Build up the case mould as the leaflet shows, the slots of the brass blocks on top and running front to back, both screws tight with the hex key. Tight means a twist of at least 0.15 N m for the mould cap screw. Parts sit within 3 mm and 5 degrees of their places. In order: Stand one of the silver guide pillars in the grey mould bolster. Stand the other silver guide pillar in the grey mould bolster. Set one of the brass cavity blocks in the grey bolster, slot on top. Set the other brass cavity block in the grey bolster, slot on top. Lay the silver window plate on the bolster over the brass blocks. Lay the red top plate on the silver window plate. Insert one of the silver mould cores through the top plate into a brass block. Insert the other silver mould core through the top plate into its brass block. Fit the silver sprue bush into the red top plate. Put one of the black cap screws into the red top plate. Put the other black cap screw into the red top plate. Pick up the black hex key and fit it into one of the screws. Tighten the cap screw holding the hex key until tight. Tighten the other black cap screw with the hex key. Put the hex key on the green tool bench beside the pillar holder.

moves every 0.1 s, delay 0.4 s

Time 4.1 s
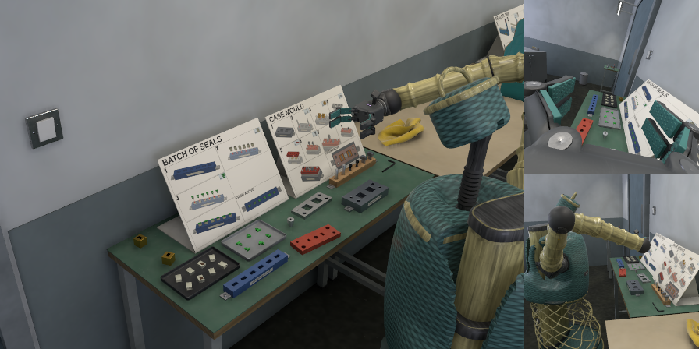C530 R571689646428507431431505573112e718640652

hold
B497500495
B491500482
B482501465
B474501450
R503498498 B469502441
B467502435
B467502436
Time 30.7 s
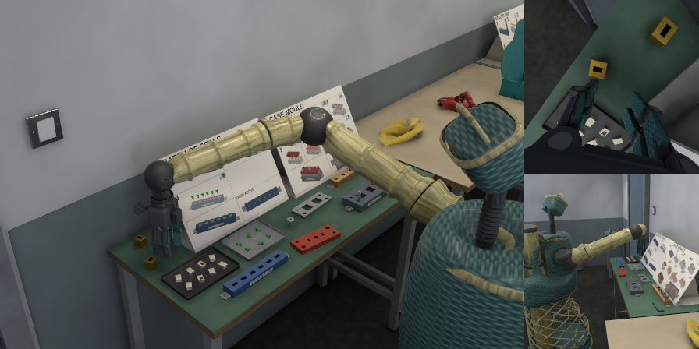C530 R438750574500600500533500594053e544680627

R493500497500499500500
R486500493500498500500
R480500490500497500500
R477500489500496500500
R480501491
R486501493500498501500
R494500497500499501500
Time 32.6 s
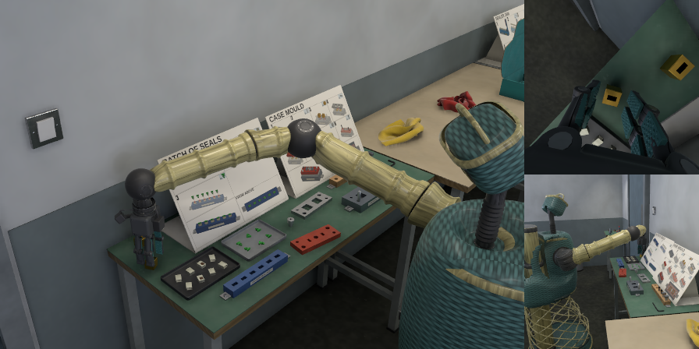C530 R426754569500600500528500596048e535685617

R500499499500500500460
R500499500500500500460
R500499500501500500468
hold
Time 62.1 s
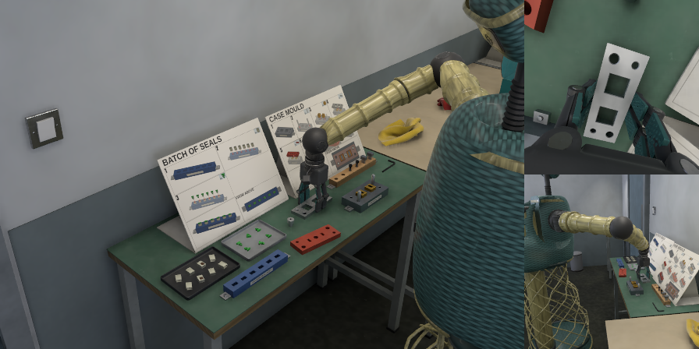C530 R548760648500600500424500565058e654655681

R536460508500501500500
R544472511500502499500e557506486
R550485512500502499500e559509482
R551493512500502500500e559509478
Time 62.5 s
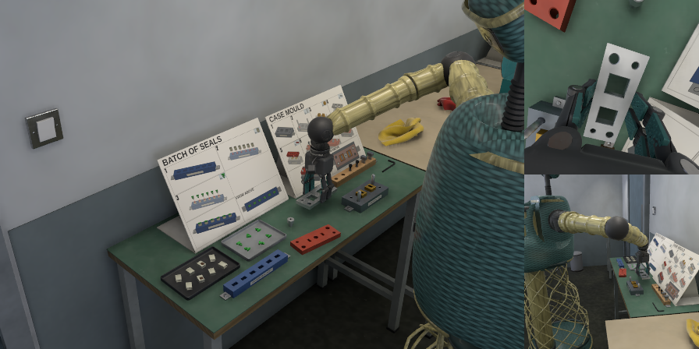C530 R553749649499600500425499566058e662655680

R549498512500502500500
R542500510500502499500
R534502508
R527503506
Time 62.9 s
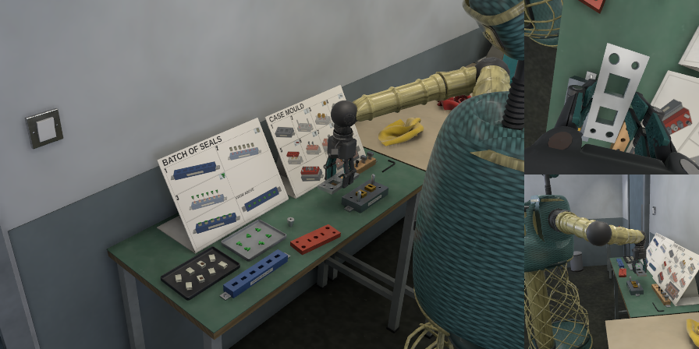C530 R573740654499600500426499567058e686657674

R522502504500501500500
R513500502
hold
hold
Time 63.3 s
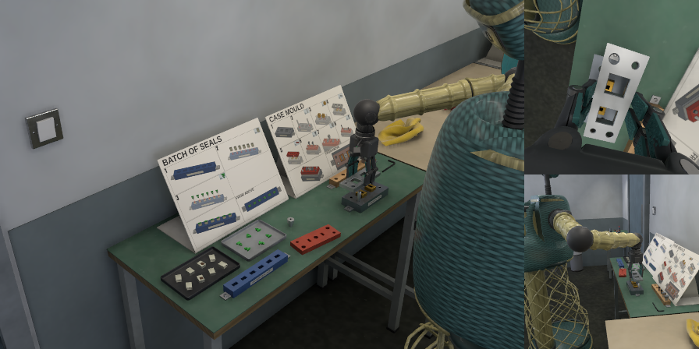C530 R590741659500600500428500569058e707661664

hold
hold
hold
hold
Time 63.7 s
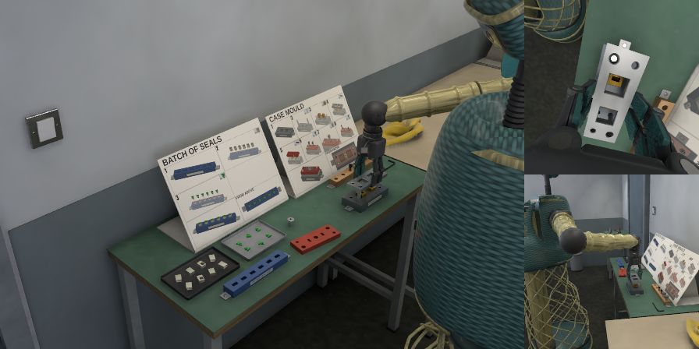C530 R595742660499600500428500570058e713662660

hold
R499497498
hold
R501498499
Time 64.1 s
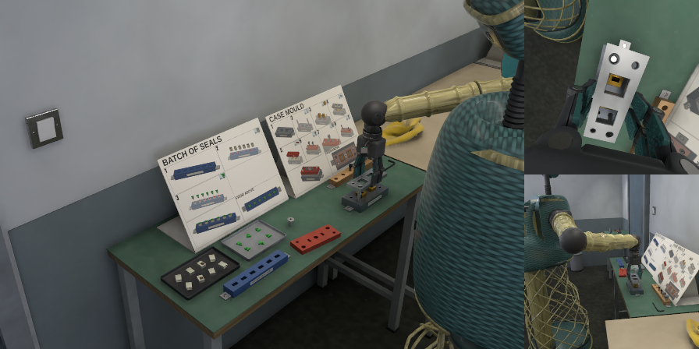C530 R594742660499600500428500570058e713662660

R501498500
R500499500
R500501499501500500500
R500502499
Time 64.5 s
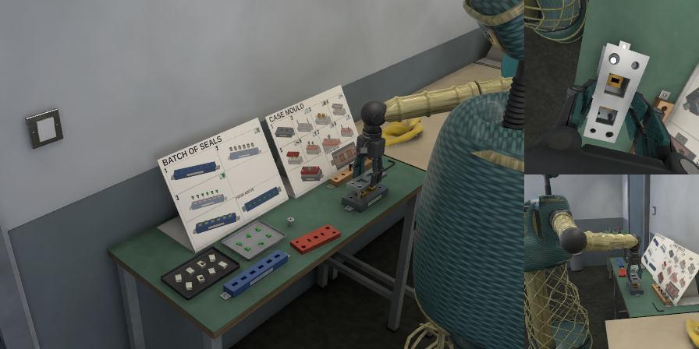C530 R594742659499600500428500570058e713662661

R500502499
R500503499
R500504499
R500503499
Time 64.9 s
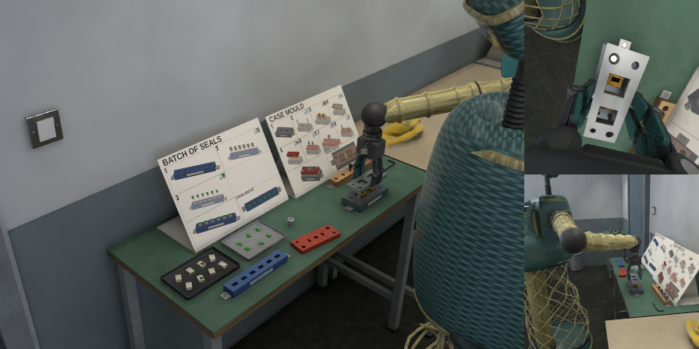C530 R595743660499600501428499570058e713662660

R500503499
R500503499
R500503499
R500503499
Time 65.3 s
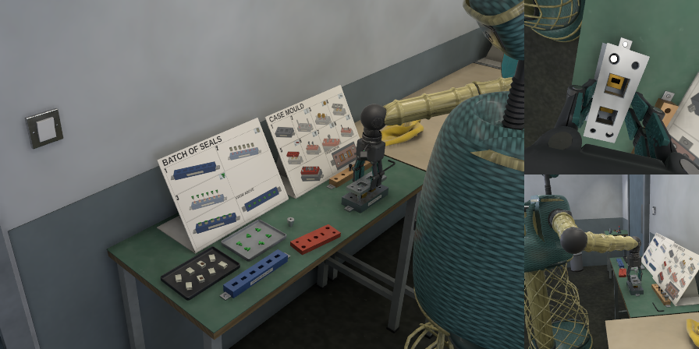C530 R594745660499600501428499570058e712662661

R500503499
R500503499
R500503499
R500503499
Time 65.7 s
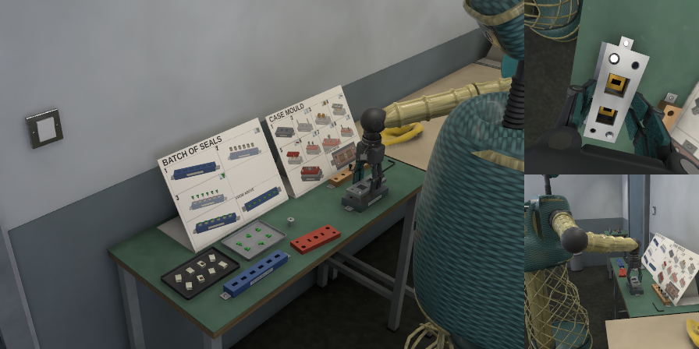C530 R594748660499600501428499570058e712662661

R500502499
R500502499
R500503499
R500503499
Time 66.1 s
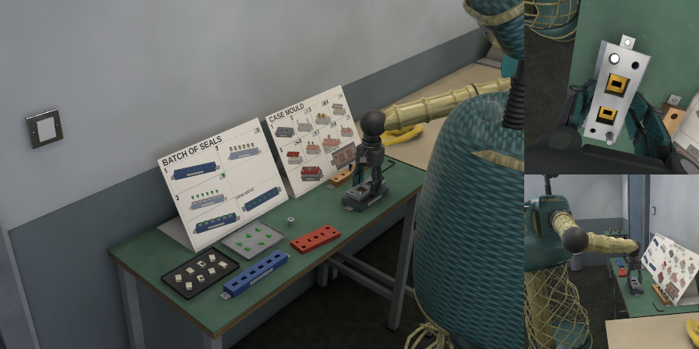C530 R595751660499600500428499569058e711662662

R500501499
hold
hold
R500500499500500500512
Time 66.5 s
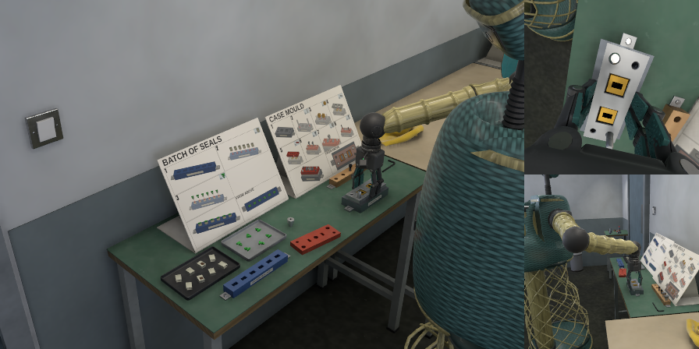C530 R595753660499600501428499569058e711662662

R500499499
hold
hold
hold
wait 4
